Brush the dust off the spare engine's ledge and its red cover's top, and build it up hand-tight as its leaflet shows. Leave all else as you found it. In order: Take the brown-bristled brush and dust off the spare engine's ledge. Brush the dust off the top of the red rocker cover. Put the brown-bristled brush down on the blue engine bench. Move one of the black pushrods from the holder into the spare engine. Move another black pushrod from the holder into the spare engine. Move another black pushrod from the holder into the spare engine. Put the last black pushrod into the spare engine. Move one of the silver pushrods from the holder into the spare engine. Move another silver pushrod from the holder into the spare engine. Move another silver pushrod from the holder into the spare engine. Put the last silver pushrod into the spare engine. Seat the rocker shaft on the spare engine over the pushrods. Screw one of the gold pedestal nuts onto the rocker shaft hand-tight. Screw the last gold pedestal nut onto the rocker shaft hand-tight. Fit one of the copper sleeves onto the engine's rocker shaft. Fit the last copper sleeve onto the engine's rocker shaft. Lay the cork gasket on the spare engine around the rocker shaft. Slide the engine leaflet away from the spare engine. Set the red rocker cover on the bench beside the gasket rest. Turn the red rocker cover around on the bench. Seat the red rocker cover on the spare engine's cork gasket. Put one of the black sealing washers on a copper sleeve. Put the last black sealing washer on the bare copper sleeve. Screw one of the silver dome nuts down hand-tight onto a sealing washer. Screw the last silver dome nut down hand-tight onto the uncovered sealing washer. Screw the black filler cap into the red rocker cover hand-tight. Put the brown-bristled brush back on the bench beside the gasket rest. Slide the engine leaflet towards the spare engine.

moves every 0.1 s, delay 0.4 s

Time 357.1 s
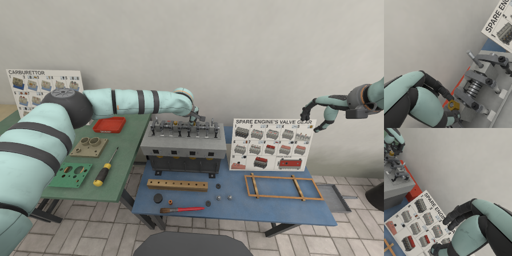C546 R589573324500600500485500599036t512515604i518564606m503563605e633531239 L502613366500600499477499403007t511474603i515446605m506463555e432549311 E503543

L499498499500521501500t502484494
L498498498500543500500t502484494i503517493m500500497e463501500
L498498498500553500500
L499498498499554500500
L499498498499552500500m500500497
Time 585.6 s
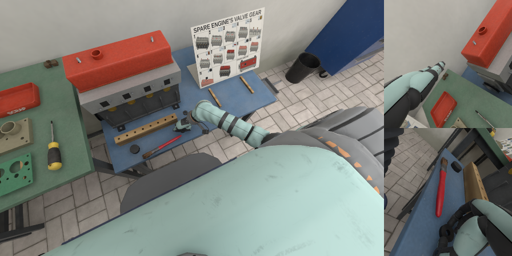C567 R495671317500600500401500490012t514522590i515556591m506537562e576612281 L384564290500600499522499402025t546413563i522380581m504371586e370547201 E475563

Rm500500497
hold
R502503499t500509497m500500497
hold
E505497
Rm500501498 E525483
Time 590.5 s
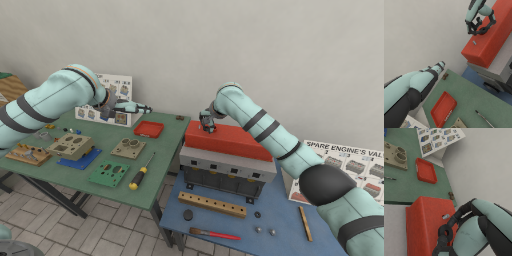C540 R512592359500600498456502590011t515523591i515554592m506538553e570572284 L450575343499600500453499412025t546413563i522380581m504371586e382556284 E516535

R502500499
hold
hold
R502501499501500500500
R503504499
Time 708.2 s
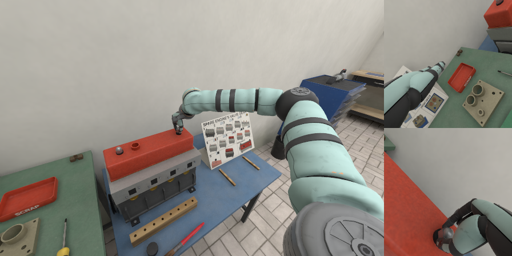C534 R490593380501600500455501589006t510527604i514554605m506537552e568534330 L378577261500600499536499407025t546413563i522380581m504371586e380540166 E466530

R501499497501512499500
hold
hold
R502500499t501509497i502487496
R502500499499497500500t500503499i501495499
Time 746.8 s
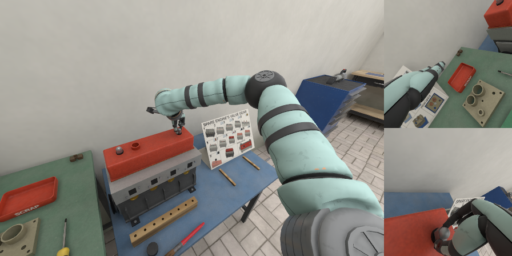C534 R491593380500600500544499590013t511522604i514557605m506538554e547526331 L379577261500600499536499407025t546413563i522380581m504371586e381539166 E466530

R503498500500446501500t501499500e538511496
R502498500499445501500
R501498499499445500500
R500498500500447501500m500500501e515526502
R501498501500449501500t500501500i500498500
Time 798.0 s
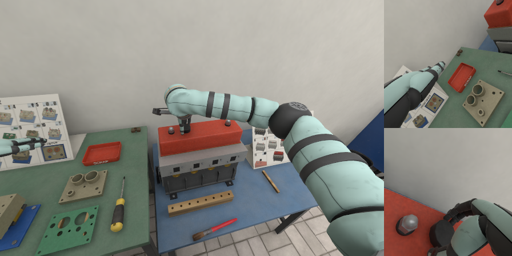C538 R496591363500600500522500598051t514508604i520571605m505571606e563549318 L398575300500600499504499400025t546413563i522380581m504371586e369537209 E486533

R501498500500446501500
R501499500500446501500
R501499500500446501500t500504500i500496500m500496500
R501498499499446500500t500505500i500495500m500495500
R500498499500453501500i500495500m500495500
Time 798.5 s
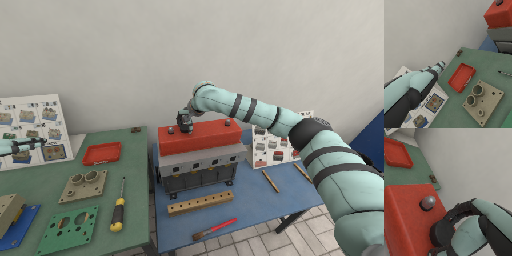C538 R496591363501600500432501573050t513508604i520570605m505571606e578558315 L398575300500600499504499400025t546413563i522380581m504371586e368537209 E486533

R500498498500473501500t499504500i500495500m500499500
R501498498500499500500t499504500i500501500
R502498499500527499500t500504500i500498500m500497499
R502498499500547499500t501512498i499495499m500493498
R502498498501553500500t502519496i499490498m500489497
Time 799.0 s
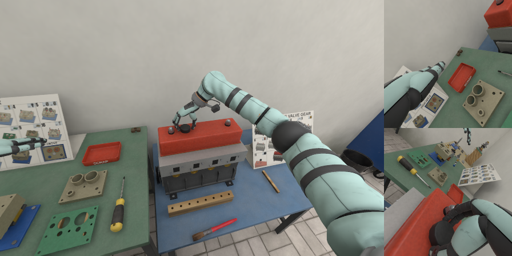C538 R497591363500600500402500483043t513512605i520566605m505567606e566561316 L398575300500600499504499400025t546413563i522380581m504371586e369537208 E486533

R501499499501554501500t502519496i499489498e521491496
R501499500501555501500t504519496i498489498m499486497
R502498501500555501500t509518496
R504498502501556501500t512518497i497492499
R506499503501556500500t510516497i497494499m498487497
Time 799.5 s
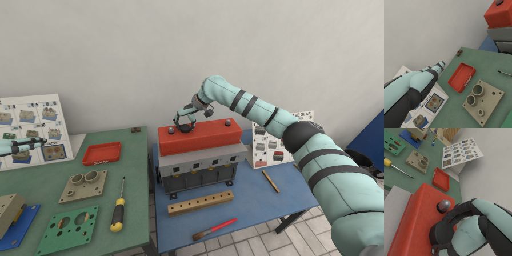C538 R496591363502600500406502534038t511516604i521564605m506567605e576560315 L398575300500600499504499400025t546413563i522380581m504371586e369537209 E486533

R507499503501556500500t508513497
R510498503502550499500t504508498i497497499m497488497
R511497501502529499500t498503499i498499500m497491498
R511497499501510499500t497501500i498499500m498492499
Rt497504500
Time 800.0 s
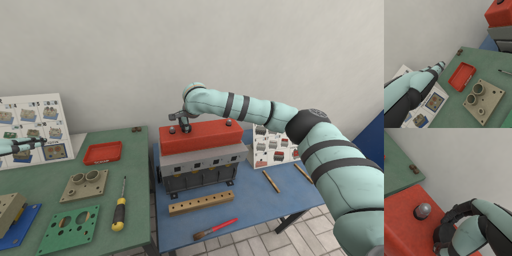C538 R496591362499600499481501598032t513520604i522560605m508568606e573551317 L398575300500600499504499400025t546413563i522380581m504371586e370537209 E486533

Rt497508498i498496499m499492498
R501498498500500500500t495512498i498493499m499492498
Rt494512498i498492499
hold
Rt495511498m500491498
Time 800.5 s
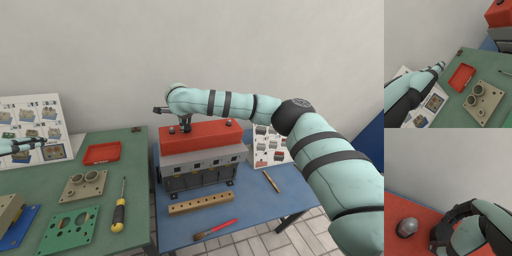C538 R497590363499600500526500597037t518516604i522564605m506566606e564546317 L399575299500600499504499400025t546413563i522380581m504371586e370537208 E486533

R502498498
hold
R502498498
hold
hold
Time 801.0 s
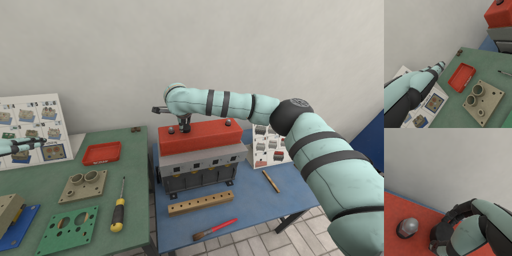C538 R496590363499600500526500597035t517517604i521563605m506567606e563546317 L398575299500600499504499400025t546413563i522380581m504371586e369537208 E486533

Rt494511498
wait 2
R502498498t495511498i499494499m500492498
Rt498505499i499497499m500496499
Rt501500500i500501500m501500500
Rt500499500m500501500
Rt499498500i500501500m500502500
Rt499497500i500502500m500502500
Rt499496500i500503500m500503500
Rt498493500i499506500m500505500
Rt497494500i499505500m500502499
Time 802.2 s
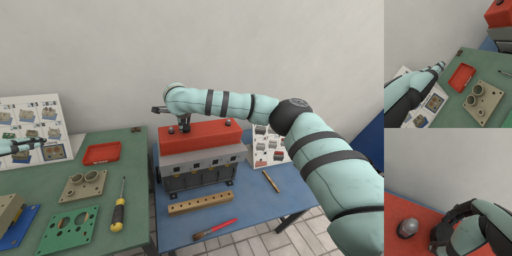C538 R495590363499600500526500596039t517516605i521565606m506568606e562546318 L398575299500600499504499400025t546413563i522380581m504371586e369537208 E486533

Rt497496500i499503500m500499499
hold
R502499499500486499500
R505500499500464499500
R507499500500451500500
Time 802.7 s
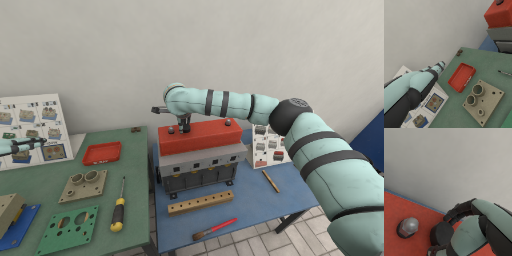C538 R495590363499600500526500597050t515509605i520571606m506572606e562546318 L398575299500600499504499400025t546413563i522380581m504371586e369537209 E486533

R505499500500446501500t499500500
R503499499500445501500t499506500i500495500m500494500
R501498500500446501500t499510500i500489500m500490500
R500497500500461501500t500505500i500498500m500498500
R500498499500483501500t501513497i499495499m500495498
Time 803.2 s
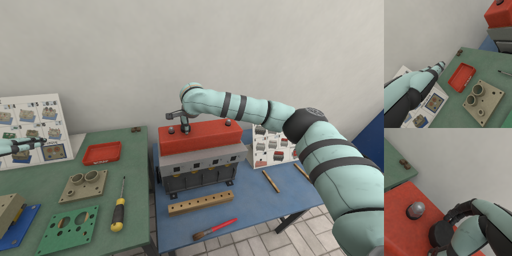C538 R497591363501600500470501595050t513508605i520571606m506571605e572552316 L398575300500600499504499400025t546413563i522380581m504371586e369537209 E486533

R500498498500510501500t502524494i499490498m500490497
R501498498500536500500t502531490i499486497m500486496
R501498498500550500500t503529491
R501497500501555500500t507531489i498482496m499480494
R502497501501556500500t514530490
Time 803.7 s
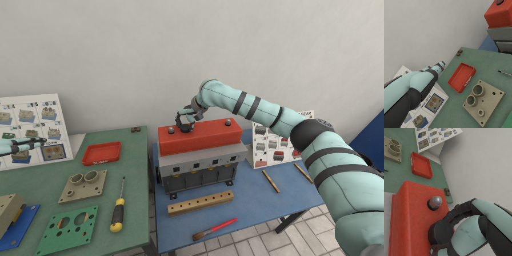C538 R497591363501600500419501559039t513515604i520566605m505566605e579558314 L398575299500600499504499400025t546413563i522380581m504371586e369537208 E486533

R501497500501555501500t518529491
R501496498501541500500t523525493i496487497m497484495
R497495497501518499500t525519496i496491498m498493498
R495496497t514509499i497495499m499498499
R493496498500501500500t512504501i499498500m500502501
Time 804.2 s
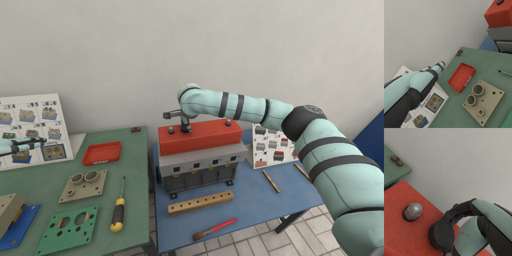C538 R497591364500600500501500600029t498521602i523562605m507562605e571550316 L398575299500600499504499400025t546413563i522380581m504371586e369537208 E486533

R497499499500500500500t511500501i499499500m500504501
Rt512500501
hold
Rt511506500i500494499m500497500
hold
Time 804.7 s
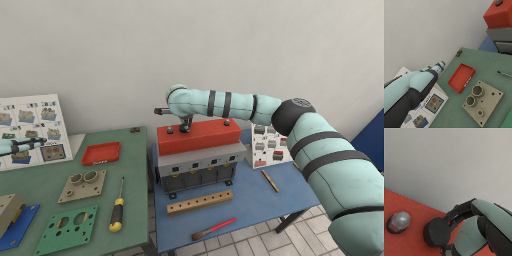C538 R497591364500600501526499596025t500523602i520563605m505558604e562546318 L398575300499600499504499400025t546413563i522380581m504371586e368537209 E486533

R500499499500500500500i500495500
hold
Rt508506500
hold
Rt507506500i500496499
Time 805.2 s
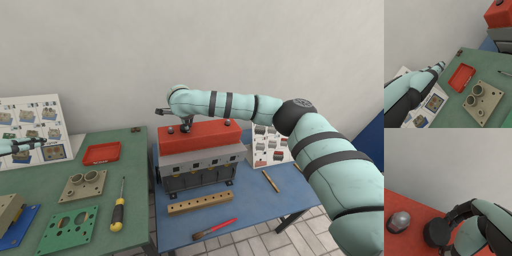C538 R498591364501600501526499597027t502521603i520562605m505557604e563546318 L398575300500600499504499400025t546413563i522380581m504371586e368537209 E486533

Rt503503500i500498500
Rt500500499i500501500
Rt500499500m500501500
Rt501498500i500502500m500502500
Rt502497501i500503500m500503500
Rt502496500i500504500m500504500
R500498499t507489502i500508500m500511501
Rt510485501i500509500m500514501
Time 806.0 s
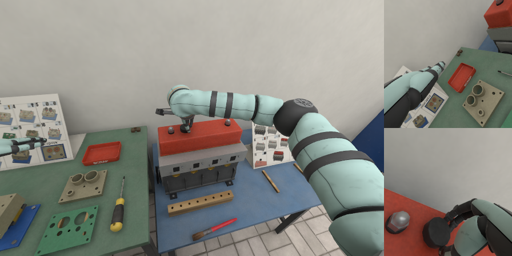C538 R499591364501600502526498596028t501520602i520563606m505557604e564546318 L398575300500600499504499400025t546413563i522380581m504371586e368537209 E486533

Rt512486501
Rt506494500
Rt502500500
hold
R499491498
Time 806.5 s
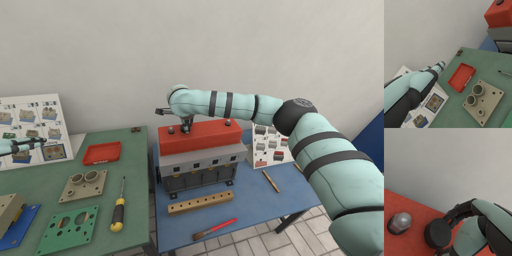C538 R498591364501600501526498597047t507510604i520571606m505567605e564546318 L398575300500600499504499400025t546413563i522380581m504371586e369537209 E486533

R496480498499501501500
R497473494
R501471488
R505473486
R505478486
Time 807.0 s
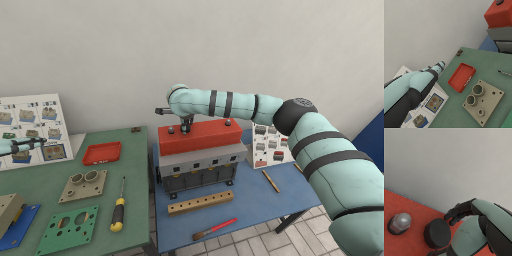C538 R498590364501600501526499597057t513504604i520574606m505573605e564545317 L398575299500600499504499400025t546413563i522380581m504371586e369537208 E486533

R504487490
R502494496m501500500
R501498499
hold
hold
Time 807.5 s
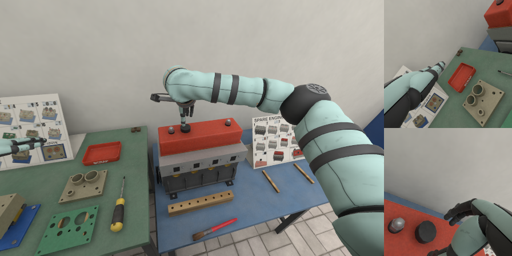C538 R498576358500600501527499596057t513505604i520574606m505573605e565536317 L398575299500600499504499400025t546413563i522380581m504371586e369537209 E486533

B500498500
B500492500
B501484501
B502476501
B502469501
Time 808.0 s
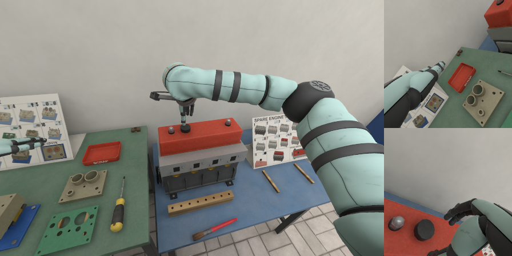C538 R498575357500600500527500596057t513505604i520574606m506573605e565535316 L398575300500600499504499400025t546413563i522380581m504371586e369537208 E486533

B502462501
B502455501
B502449501
B502444501
B503440501
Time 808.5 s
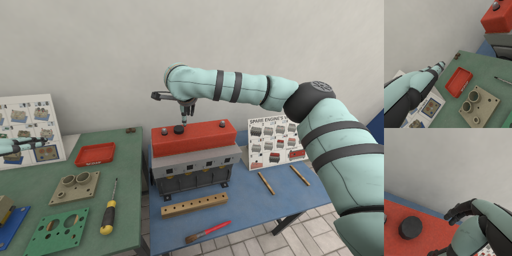C538 R499575358500600500527500596057t513505604i520574606m506573605e567535317 L399575300500600499504499400025t546413563i522380581m504371586e370537210 E486533

B504437502
B504433502
B503432501
B503431501
B504431502
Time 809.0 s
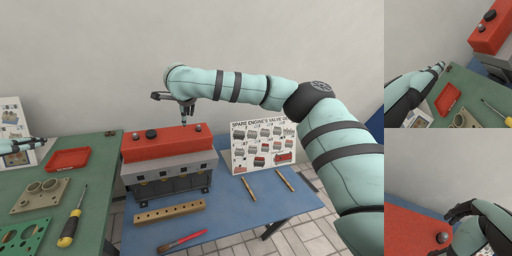C538 R499575358500600500527500596057t513505604i520574606m506573605e566535317 L398575300500600500504500400025t546413563i522380581m504371586e369537209 E486533

B504433502
B503435502
B503438501
B503442501
B503446501
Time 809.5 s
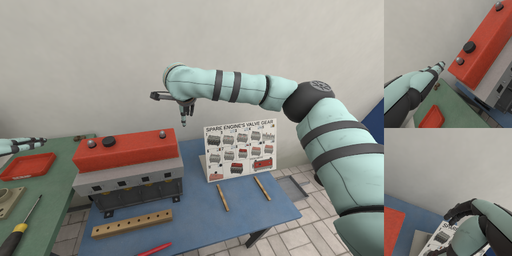C538 R498575357500600500527500596057t513505604i520574606m506573605e565535316 L398575300500600499504499400025t546413563i522380581m504371586e369537209 E486533

B502452501
B502458501
B502464501
B501472501
B501480501
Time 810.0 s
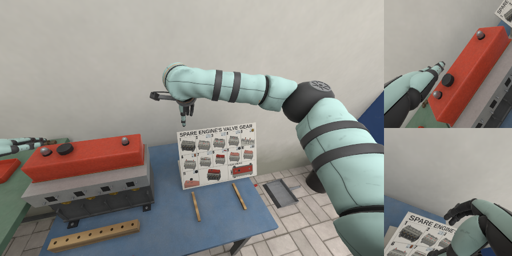C538 R498575357500600500527500596057t513505604i520574606m506573605e564535316 L398575299500600499504499400025t546413563i522380581m504371586e368537208 E486533

B501488501
B500495500
hold
hold
hold
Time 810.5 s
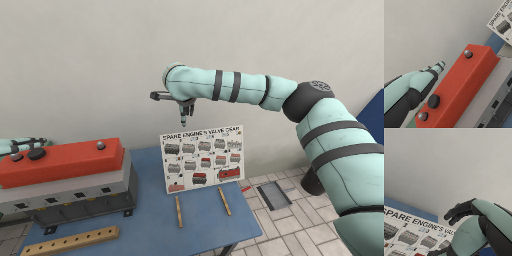C538 R498575357499600500527500596057t513505604i520574606m506573605e564535316 L397575299499600499504499400025t546413563i522380581m504371586e367537208 E486533

hold
hold
E507502
E527510
E556520
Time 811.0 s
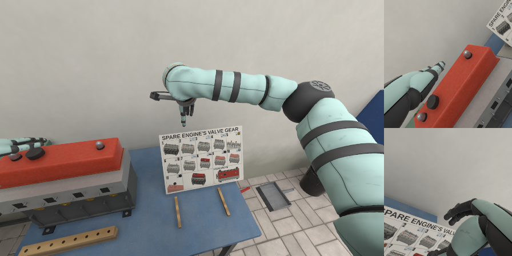C538 R498575357500600500527500596057t513505604i520574606m506573605e566535316 L398575300500600499504499400025t546413563i522380581m504371586e369537209 E486533

E588532
E616542
E636549
E647553
E647553
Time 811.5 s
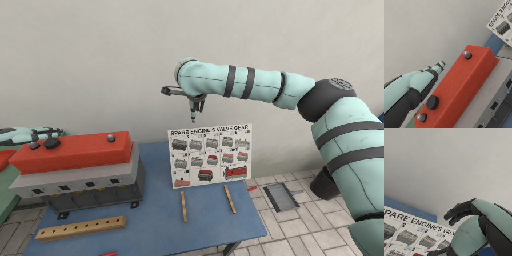C541 R512574357500600500537500593057t513505604i520574606m506573605e574534310 L406574310500600499493499400025t546413563i522380581m504371586e368536222 E491535

E636549
E615542
E586532
E552519
hold
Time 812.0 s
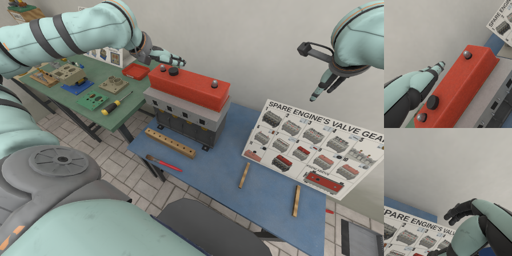C555 R598568321500600500589500545057t513505604i520574606m506573605e613529243 L487568355499600500429499430025t546413563i522380581m504371586e401530315 E533550

hold
hold
hold
hold
hold
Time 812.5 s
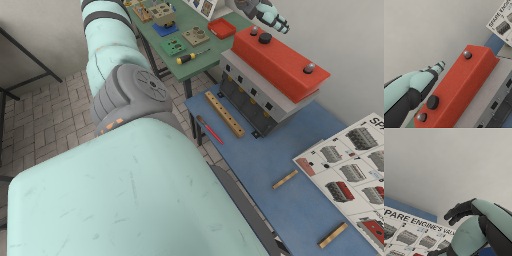C562 R629566272500600500600500502057t513505604i520574606m506573605e609526196 L545566351499600500405499468025t546413563i522380581m504371586e449528353 E559560

hold
Lt508505503i499503504m500503503
Lt519525515i495512512m499529517
Lt514550531i492520517m500572511
Lt488571538i492526518m501585478
Lt456576528i495521512m502562460
Lt452555514
Lt469531501
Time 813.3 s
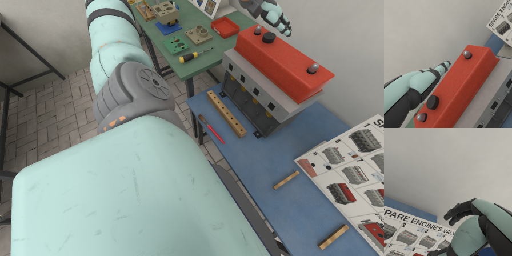C562 R629566271500600500600500501057t513505604i520574606m506573605e609526195 L546566351499600500405499469025t559424570i520386588m503387598e451527354 E559560

Lt489514497m500501495
R500499497 L499500498t493500500i499502501m500500498
R500499485500495500500 L497510498500499500500t495493499i499507500
R500499471500490500500 L494522498t496487495i500512494
R500498458500486500500 L492534495500497500500t498489492i500513489
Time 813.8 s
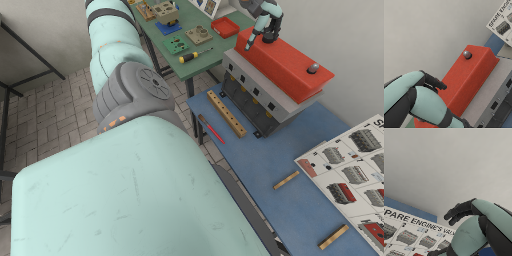C562 R629566271500600500600500501057t513505604i520574606m506573605e609526195 L546566351499600500405499469057t518507605i513412604m505463564e451527353 E559560

R500499449500483500500 L490542495501496500500t500493494i500511487
R500499445500481500500 L489546495501496500500t500499493i500509492
R499498445500481501500 L488547494500496500500i501510496
R499499446500481501500 L486547494500496500500i502510499
R499499446500480501500 L484546494500496500500t499503488i501506499
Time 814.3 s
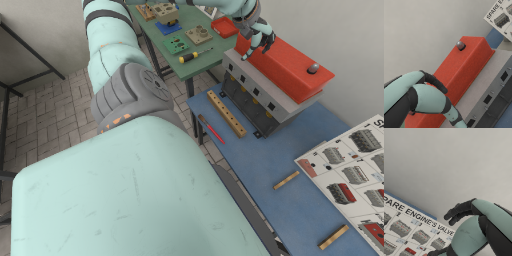C562 R630566257501600500598499518057t513505604i520574606m506573605e610528180 L543579350499600500406499465034t517492603i513428597m505463562e449528353 E559560

R499499446499481501500 L482545493500496500500t500495492i500504500
R499499448499482500500 L480544492501496500500t501490495i500502500
R500498457500486500500 L478544493501496500500t501490497
R500498469500492500500 L478543494500496500500t500494499
R500499484500497501500 L478543495500496500500
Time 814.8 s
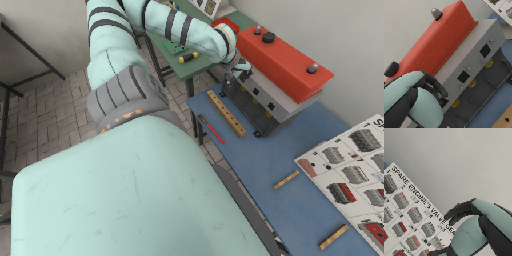C562 R629566227500600501585499553057t513505604i520574606m506573605e599530144 L536606348499600500409499458028t513493595i514440591m505463562e446537354 E559560

R500499495 L477544494501495500500t500498500
L477543491501495500500t501497500
L477541489500496500500t500500499i500502500
L479540485500496500500t500497499i500505499m500500499
L481538482501496500500t500500499i500501500m501500500
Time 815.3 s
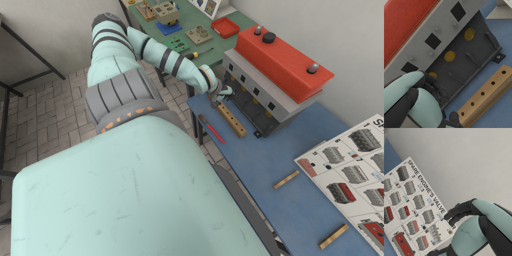C562 R630566211500600501574499567057t513505604i520574606m506573605e583522127 L525631344499600500413499451017t513482591i514442592m505463562e441552352 E559560

L485531484500497500500t501499500i500499500m500500501
L490522488500498501500m500500501
L495511494t500499501
L498502498
hold
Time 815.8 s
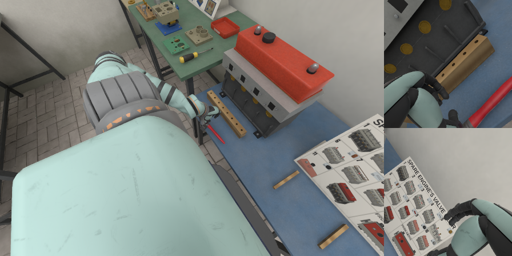C562 R630566210500600501574500567057t513505604i520574606m506573605e583522126 L513654337499600500417499445013t514480590i514444591m506463562e432571342 E559560

hold
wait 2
L500507500500499499500
L500515500500498498500
L500515499e502511495
L499511499
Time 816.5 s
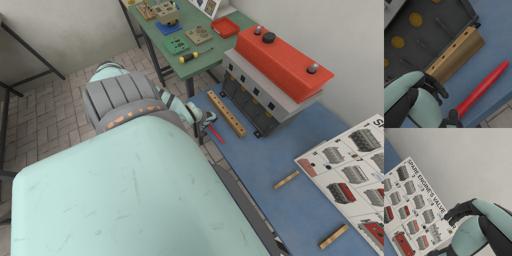C562 R630566210500600501574500567057t513505604i520574606m506573605e583522127 L511659335498600500417499444013t514479591i514443591m505463563e431576338 E559560

L499509500
L499507500
L499503500
hold
hold
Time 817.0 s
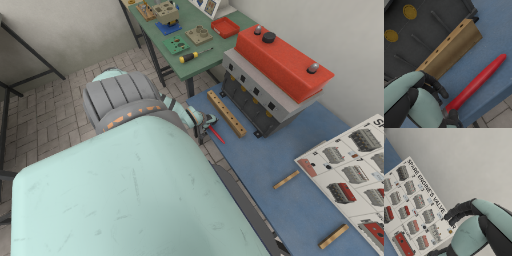C562 R630566210500600501574500567057t513505604i520574606m506573605e583522127 L512665335500600500418500442013t514479591i514443591m505463563e431581336 E559560

L500499499
L500500499
Lt500497500i500503500
L499499500t501495500i501505500
hold
Li500505500
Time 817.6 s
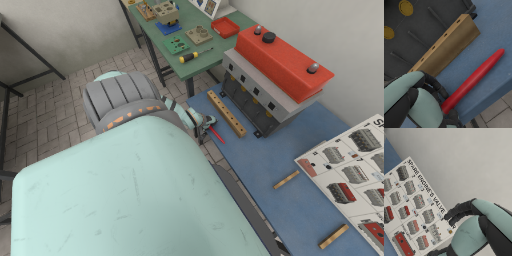C562 R630566210500600501574500567057t513505604i520574606m506573605e583522127 L512668335500600500418500442013t514479591i514443591m505463563e432583335 E559560

Li500505500
L499500499t499500499i500503499m500500499
L499501499t500491495i502510495m500500498
L499502499t502483491i504515490m500500497
L499501500t503482489i504516489m500500497
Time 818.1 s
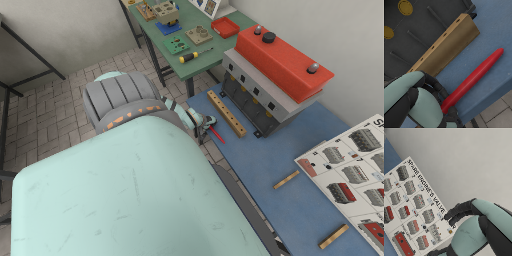C562 R630566211500600501574500567057t513505604i520574606m506573605e583522127 L512668335500600500418500442007t515475591i515447592m505463563e432583335 E559560

R499498500 Lt503481490i504518490m500500497
Lm500500497
hold
Lm500500497
L499501499
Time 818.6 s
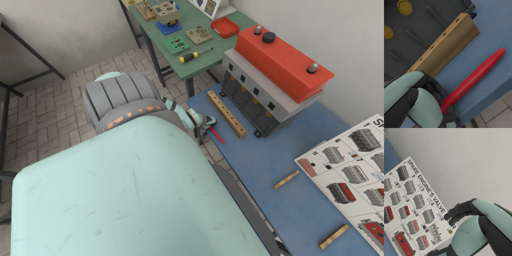C562 R630566211500600501574500567057t513505604i520574606m506573605e583522127 L512668335500600500418500442004t515473589i515450590m505463560e432583334 E559560

hold
Li504517489m500500498
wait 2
L498489499m500499499
L499477499
L501471497
L504469493
